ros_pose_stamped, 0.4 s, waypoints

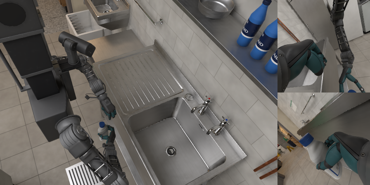R 249 -46 785, -32 88 -35, 94 34 1, 72, tips 14 4 124, 20 91 125, 3 91 126, -13 86 121. L 284 -96 1027, 1 -30 -95, -25 92 -29, 0, tips 21 -44 80, 17 -48 125, 6 -44 75, -10 -40 66. Camera 51 -757 2288, 32 49 -81, 89 -46 7
right_pose: {position: {x: 0.2487, y: -0.0462, z: 0.7851}, orientation: {x: -0.468, y: -0.674, z: -0.330, w: 0.467}}
right_gripper: {position: 0.0717}
right_thumb: {thumb_x: 0.0140, thumb_y: 0.0041, thumb_z: 0.1243}
right_index: {index_x: 0.0200, index_y: 0.0908, index_z: 0.1253}
right_middle: {middle_x: 0.0034, middle_y: 0.0908, middle_z: 0.1255}
right_ring: {ring_x: -0.0129, ring_y: 0.0862, ring_z: 0.1212}
left_pose: {position: {x: 0.2841, y: -0.0960, z: 1.0269}, orientation: {x: 0.127, y: -0.980, z: 0.152, w: 0.014}}
left_gripper: {position: 0.0000}
left_thumb: {thumb_x: 0.0212, thumb_y: -0.0437, thumb_z: 0.0803}
left_index: {index_x: 0.0171, index_y: -0.0482, index_z: 0.1246}
left_middle: {middle_x: 0.0059, middle_y: -0.0437, middle_z: 0.0746}
left_ring: {ring_x: -0.0103, ring_y: -0.0404, ring_z: 0.0664}

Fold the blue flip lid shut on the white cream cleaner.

right_pose: {position: {x: 0.2488, y: -0.0453, z: 0.6898}, orientation: {x: -0.467, y: -0.674, z: -0.331, w: 0.467}}
right_gripper: {position: 0.0568}
right_thumb: {thumb_x: 0.0180, thumb_y: 0.0471, thumb_z: 0.1163}
right_index: {index_x: 0.0201, index_y: 0.0652, index_z: 0.1234}
right_middle: {middle_x: 0.0041, middle_y: 0.0781, middle_z: 0.1233}
right_ring: {ring_x: -0.0123, ring_y: 0.0802, ring_z: 0.1212}
left_pose: {position: {x: 0.2842, y: -0.0965, z: 0.9292}, orientation: {x: 0.128, y: -0.980, z: 0.151, w: 0.014}}
left_thumb: {thumb_x: 0.0212, thumb_y: -0.0439, thumb_z: 0.0802}
left_index: {index_x: 0.0169, index_y: -0.0482, index_z: 0.1250}
left_middle: {middle_x: 0.0058, middle_y: -0.0435, middle_z: 0.0748}
left_ring: {ring_x: -0.0103, ring_y: -0.0404, ring_z: 0.0663}
